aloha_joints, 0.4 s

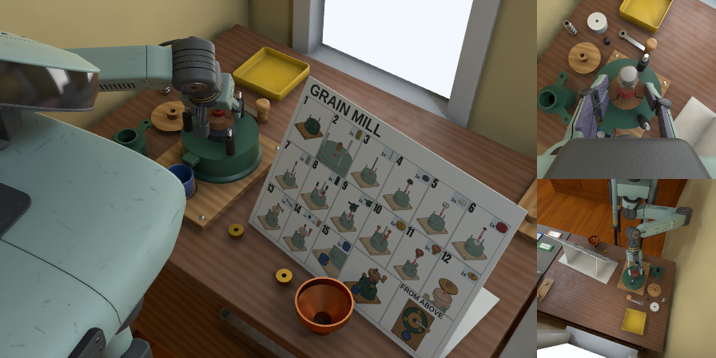R joints -74 103 74 135 102 86 99, 676 64 138, 52 17 -84, 31 -95 0, 57. Torso joints 611. Base. Camera -173 -460 1004, 61 30 -73, 44 -90 -1
[-1.297, 1.801, 1.295, 2.350, 1.786, 1.501, 1.727, 0.48, 0.611, 0.000, 0.000, 0.000]

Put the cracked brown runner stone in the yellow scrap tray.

[-1.299, 1.875, 1.140, 2.262, 1.629, 1.561, 1.799, 0.40, 0.611, 0.000, 0.000, 0.000]
